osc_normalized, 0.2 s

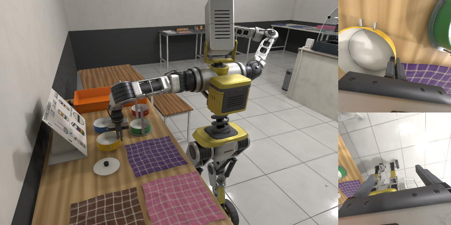R 347 -206 372, 0 0 -100, 0 -100 0, 110. L 185 514 40, 0 0 -100, -12 -99 0, 4. Base. Camera -862 620 760, 82 -32 -48, -37 -93 0

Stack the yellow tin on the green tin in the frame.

[0.000, 0.000, 0.000, 0.000, 0.000, 0.000, -1.00, -0.001, -0.007, 0.172, 0.000, 0.000, 0.000, 1.00, 0.000, 0.000, 0.000]
